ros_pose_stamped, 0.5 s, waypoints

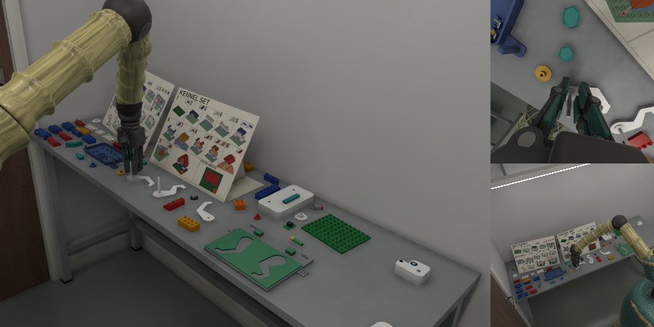R 796 -24 44, 0 -1 -100, 11 -99 0, 19. Base. Camera -353 -1053 781, 80 41 -43, 47 -88 3
pose: {position: {x: 0.7956, y: -0.0238, z: 0.0437}, orientation: {x: 0.999, y: 0.054, z: -0.002, w: 0.003}}
gripper: {position: 0.0187}
base: {forward: 0.0000, left: 0.0000, turn_left: 0.000}

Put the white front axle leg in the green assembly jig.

pose: {position: {x: 0.7956, y: -0.0235, z: 0.0443}, orientation: {x: 0.999, y: 0.054, z: -0.001, w: 0.003}}
gripper: {position: 0.0000}
